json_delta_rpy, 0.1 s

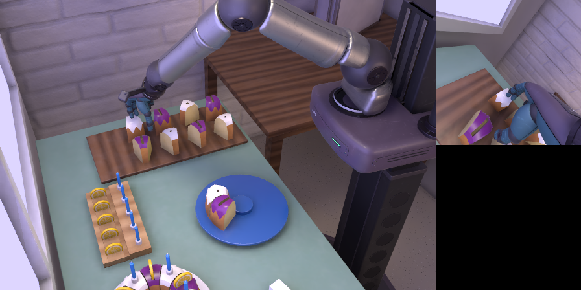R 569 -313 111, -1 0 -100, 39 -92 0, 74, tips 15 2 124, 24 91 125, 7 91 125, -10 40 66, -21 39 59. Base. Camera 658 795 945, -21 -73 -65, -96 29 0

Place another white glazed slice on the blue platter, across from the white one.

{"arm": {"position": {"x": 4.5, "y": -10.8, "z": -2.9}, "rotation": {"roll": 0.0, "pitch": -0.1, "yaw": -3.4}, "grip": 0.78}}
